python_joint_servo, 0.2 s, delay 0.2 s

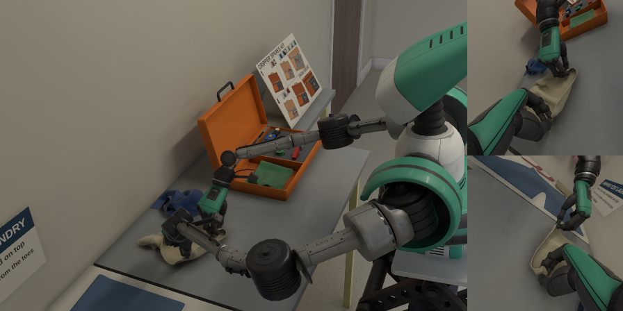R joints 74 9 -76 42 101 -58 -61, 605 11 814, 0 1 -100, 17 99 1, 0, tips 16 42 122, 23 57 125, 6 57 124, -10 43 56, -22 41 51. L joints 75 42 -79 69 97 -48 -34, 617 177 849, 0 -2 -100, -61 79 -1, 0, tips 16 -41 122, 23 -55 124, 6 -55 124, -10 -43 56, -22 -42 51. Torso joints 260. Base. Camera -39 1122 1838, 39 -76 -51, -90 -42 -6
right.servo_j([1.292, 0.164, -1.334, 0.729, 1.761, -1.010, -1.059])
right.gripper.move(0.000)
right.move_thumb(0.016, 0.042, 0.122)
right.move_index(0.023, 0.057, 0.125)
right.move_middle(0.006, 0.057, 0.124)
right.move_ring(-0.010, 0.043, 0.056)
right.move_little(-0.022, 0.041, 0.051)
left.servo_j([1.303, 0.728, -1.373, 1.211, 1.692, -0.846, -0.595])
left.gripper.move(0.000)
left.move_thumb(0.016, -0.041, 0.122)
left.move_index(0.023, -0.055, 0.124)
left.move_middle(0.006, -0.055, 0.124)
left.move_ring(-0.010, -0.043, 0.056)
left.move_little(-0.022, -0.042, 0.051)
torso.move(0.260)
base.move(0.000, 0.000, 0.000)

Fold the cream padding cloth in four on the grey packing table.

right.servo_j([1.298, 0.178, -1.335, 0.757, 1.754, -1.015, -1.037])
right.move_thumb(0.017, 0.051, 0.119)
right.move_index(0.023, 0.052, 0.122)
right.move_middle(0.006, 0.051, 0.121)
right.move_ring(-0.010, 0.042, 0.056)
right.move_little(-0.021, 0.041, 0.052)
left.servo_j([1.307, 0.732, -1.372, 1.220, 1.689, -0.850, -0.587])
left.move_thumb(0.016, -0.048, 0.120)
left.move_index(0.023, -0.050, 0.122)
left.move_middle(0.006, -0.052, 0.122)
left.move_ring(-0.010, -0.042, 0.056)
left.move_little(-0.021, -0.042, 0.050)
